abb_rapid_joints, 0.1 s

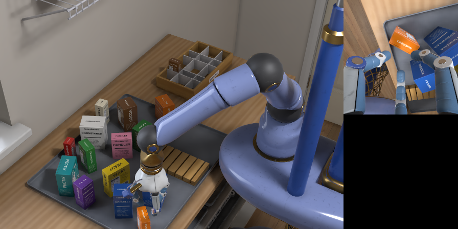R joints -94 37 -41 102 31 52 82, 270 421 123, 1 1 -100, 74 -67 0, 42, tips 0 -29 146, 25 15 147, -25 15 147. Torso joints 574. Base. Camera -266 1212 1273, 39 -65 -65, -85 -52 1
MoveAbsJ [-94.1,37.3,-41.3,101.6,30.6,52.1,81.5], vmax, fine, tool0;
g_MoveTo 42.1;
Set_thumb [0.0,-28.8,146.3];
Set_index [25.1,14.9,146.5];
Set_middle [-25.2,14.8,146.7];
Set_torso [573.5];
Set_base [0.0,0.0,0.0];

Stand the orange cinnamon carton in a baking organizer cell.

MoveAbsJ [-94.1,37.1,-41.4,101.8,30.6,52.0,81.4], vmax, fine, tool0;
g_MoveTo 42.5;
Set_index [25.5,15.2,146.1];
Set_middle [-25.9,14.8,146.7];
Set_base [-0.4,24.5,0.0];
